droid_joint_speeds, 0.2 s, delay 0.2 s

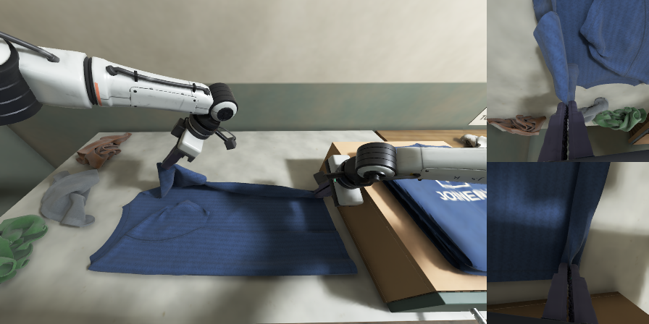R joints 106 57 -123 119 -113 59 -21, 484 -259 834, 37 0 -93, 93 0 37, 4. L joints 111 12 -119 83 93 -107 -25, 502 225 960, 4 69 -73, -100 -2 -7, 4. Torso joints 317. Base. Head 0 43. Camera 153 0 1292, 73 0 -68, 0 -100 0

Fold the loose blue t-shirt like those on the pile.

[0.00, 0.00, 0.00, 0.00, 0.00, 0.00, 0.00, 0.99, -0.11, 0.11, 0.00, 0.31, 0.00, 0.09, 0.55, 0.98, 0.000, 0.000, 0.000, 0.00, 0.00, 0.00]
